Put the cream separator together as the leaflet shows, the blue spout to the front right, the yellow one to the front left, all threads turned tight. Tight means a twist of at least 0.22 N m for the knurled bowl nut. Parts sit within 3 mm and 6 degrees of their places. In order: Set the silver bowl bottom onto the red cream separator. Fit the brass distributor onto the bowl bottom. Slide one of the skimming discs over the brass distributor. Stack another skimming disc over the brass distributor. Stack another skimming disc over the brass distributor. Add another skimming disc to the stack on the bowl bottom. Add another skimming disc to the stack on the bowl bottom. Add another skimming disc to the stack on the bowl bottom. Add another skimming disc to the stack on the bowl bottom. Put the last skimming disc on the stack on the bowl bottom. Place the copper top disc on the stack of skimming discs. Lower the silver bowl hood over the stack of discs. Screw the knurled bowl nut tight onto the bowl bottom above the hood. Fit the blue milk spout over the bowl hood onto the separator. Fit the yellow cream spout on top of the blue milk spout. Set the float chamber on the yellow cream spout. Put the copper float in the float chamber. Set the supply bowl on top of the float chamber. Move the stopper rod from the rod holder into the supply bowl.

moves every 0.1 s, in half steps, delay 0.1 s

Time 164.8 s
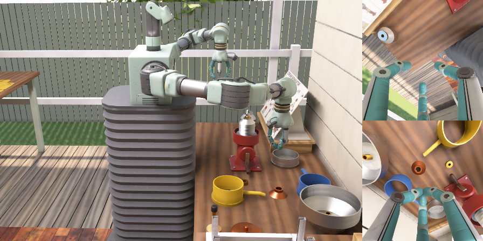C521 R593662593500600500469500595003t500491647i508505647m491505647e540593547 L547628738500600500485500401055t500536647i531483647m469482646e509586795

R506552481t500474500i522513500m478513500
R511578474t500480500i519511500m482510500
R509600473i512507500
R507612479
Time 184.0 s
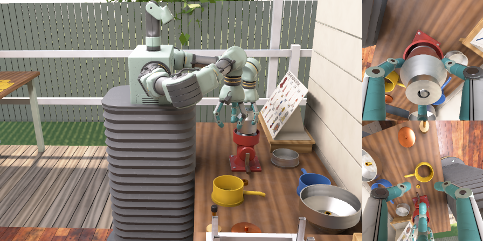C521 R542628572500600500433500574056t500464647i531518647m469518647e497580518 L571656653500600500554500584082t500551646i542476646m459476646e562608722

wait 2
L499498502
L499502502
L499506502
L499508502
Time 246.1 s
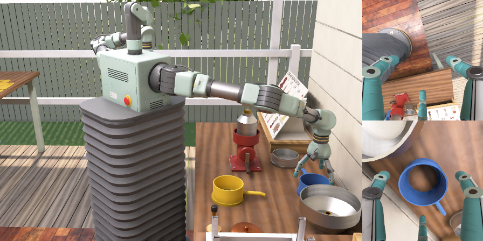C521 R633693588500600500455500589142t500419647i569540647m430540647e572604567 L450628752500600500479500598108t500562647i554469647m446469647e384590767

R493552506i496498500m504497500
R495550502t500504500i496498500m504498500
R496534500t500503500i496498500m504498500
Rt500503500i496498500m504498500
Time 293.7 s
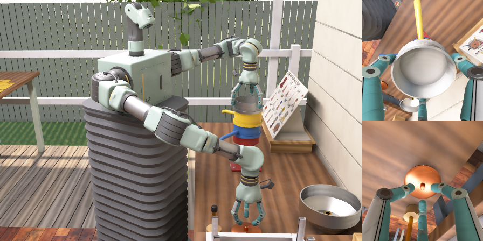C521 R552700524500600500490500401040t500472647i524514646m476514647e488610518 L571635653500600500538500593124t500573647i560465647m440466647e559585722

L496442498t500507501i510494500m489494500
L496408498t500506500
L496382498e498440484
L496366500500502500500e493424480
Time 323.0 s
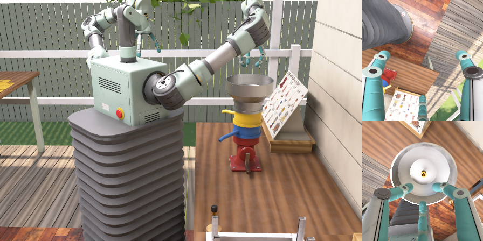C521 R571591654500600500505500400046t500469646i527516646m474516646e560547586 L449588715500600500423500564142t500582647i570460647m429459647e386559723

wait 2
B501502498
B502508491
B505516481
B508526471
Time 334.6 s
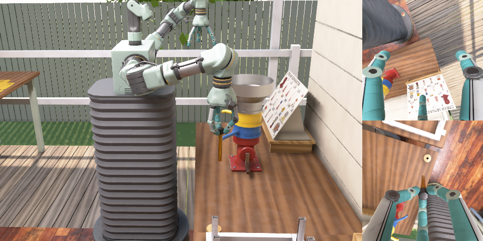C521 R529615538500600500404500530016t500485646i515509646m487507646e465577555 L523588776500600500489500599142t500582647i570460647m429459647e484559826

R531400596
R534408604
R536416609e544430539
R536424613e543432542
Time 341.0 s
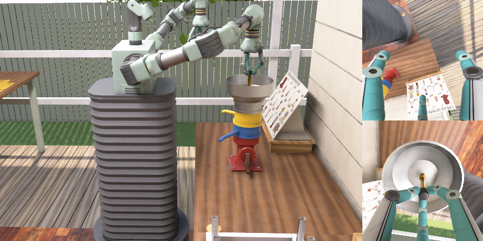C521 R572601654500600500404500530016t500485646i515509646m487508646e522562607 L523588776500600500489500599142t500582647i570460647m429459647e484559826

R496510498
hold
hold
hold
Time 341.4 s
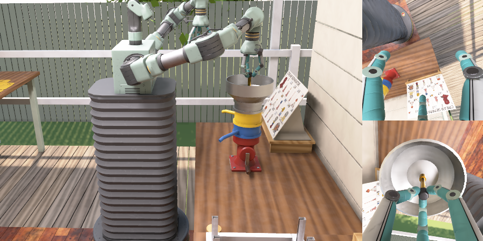C521 R571603654500600500404500530016t500485646i515509646m487508646e522563606 L523588776500600500489500599142t500582647i570460647m429459647e484559826

Rt500510495i487492493m512493493
Rt500504499i495497498m505497498
R499496497t500499500i501500500m499500500
R499490497t500498500i502501500m498501500
R496474498t500497500i503502500m497502500
R493454495t500496500i503502500m497502500
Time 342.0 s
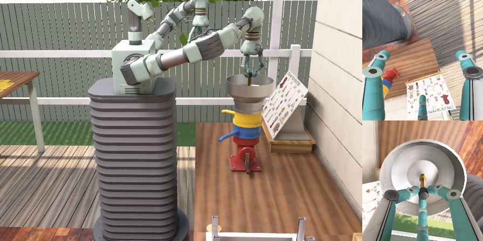C521 R572601653500600500404500530021t500483646i518510646m485509647e522562607 L523588776500600500489500599142t500582647i570460647m429459647e484559826

R483448478t500489500i509505500m490506500
R470452453t500489500i507504500m490506500
R451468420
R436480395t500496500
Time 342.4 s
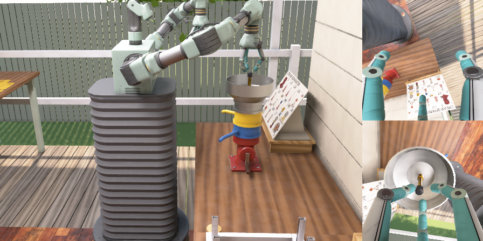C521 R568594648500600500404500530041t500472647i525515647m476514647e517557603 L523588777500600500489500599142t500582647i570460647m429459647e484559826

R429492381
R426496377
R426502379
R425502381
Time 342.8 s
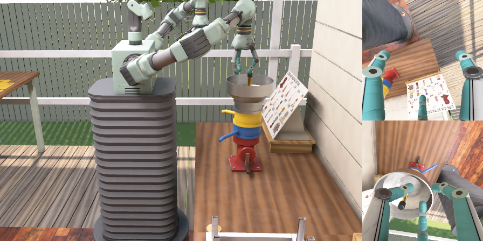C521 R556593627500600501404500530044t500470647i525515647m474515647e505558584 L523588776500600500489500599142t500582647i570460647m429459647e484559826

R425506381e418526413
R427510382e415528420
R427518380
R428524382
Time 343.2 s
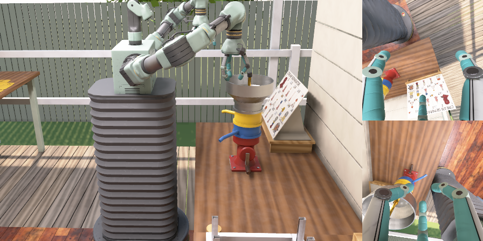C521 R544595607500600501404500530044t500470647i525515647m474515647e490562570 L523588776500600500489500599142t500582647i570460647m429459647e484560826

R432538388
R438550400
R456560429
R473558460
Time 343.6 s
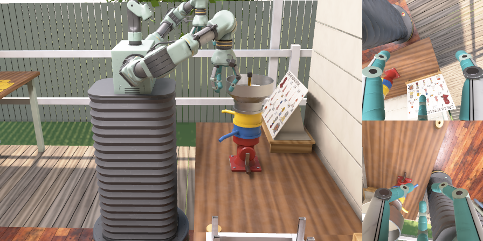C521 R533603589500600501404500530044t500470647i525515647m474515647e475570559 L523588776500600500489500599142t500582647i570460647m429459647e484560826

R488540486
hold
hold
hold
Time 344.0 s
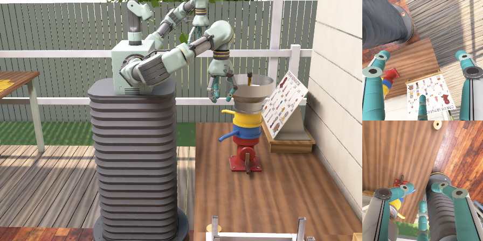C521 R532608587500600500404500530044t500470647i525515647m474515647e473574558 L523588776500600500489500599142t500582647i570460647m429459647e484560826

hold
hold
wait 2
R501498503
R500498504
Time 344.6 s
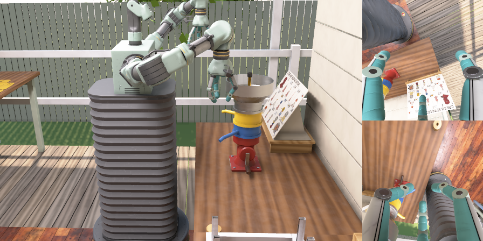C521 R532608588500600500404500530044t500470647i525515647m474515647e473574558 L523588776500600500489500599142t500582647i570460647m429459647e484560826

hold
hold
hold
hold
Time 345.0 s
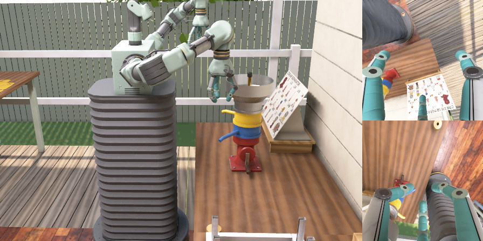C521 R533608588500600500404500530044t500470647i525515647m474515647e473574558 L523588776500600500489500599142t500582647i570460647m429459647e484560826

hold
hold
hold
hold
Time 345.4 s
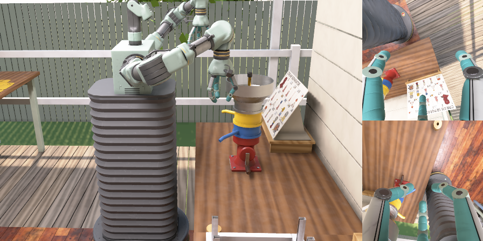C521 R533608588500600500404500530044t500470647i525515647m474515647e473574558 L523588776500600500489500599142t500582647i570460647m429459647e484560826

hold
hold
hold
hold
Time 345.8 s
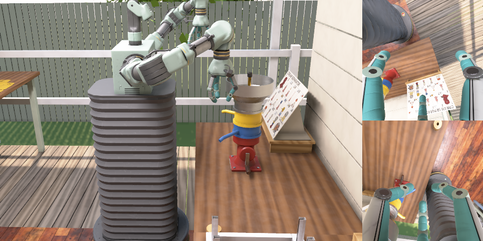C521 R533608588500600500404500530044t500470647i525515647m474515647e473574558 L523588776500600500489500599142t500582647i570460647m429459647e484560826

done
